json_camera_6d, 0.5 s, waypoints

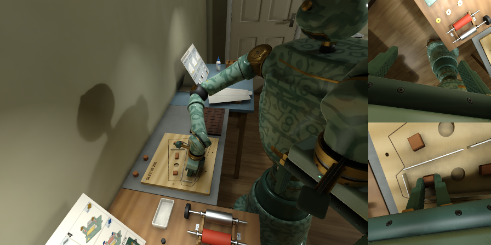R 27 229 902, -17 75 64, 25 -60 76, 19. L 202 147 309, 8 79 60, -43 -52 74, 110. Base. Camera 762, -8 -79 -60
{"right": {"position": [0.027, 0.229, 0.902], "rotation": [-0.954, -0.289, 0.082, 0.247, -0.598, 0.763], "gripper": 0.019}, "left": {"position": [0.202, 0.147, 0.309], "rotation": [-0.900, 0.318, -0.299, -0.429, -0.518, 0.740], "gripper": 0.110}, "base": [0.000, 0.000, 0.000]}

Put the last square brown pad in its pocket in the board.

{"right": {"position": [0.027, 0.233, 0.905], "rotation": [-0.955, -0.285, 0.084, 0.246, -0.598, 0.763], "gripper": 0.029}, "left": {"position": [0.202, 0.147, 0.309], "rotation": [-0.900, 0.319, -0.299, -0.429, -0.518, 0.740], "gripper": 0.110}, "base": [0.000, 0.000, 0.000]}
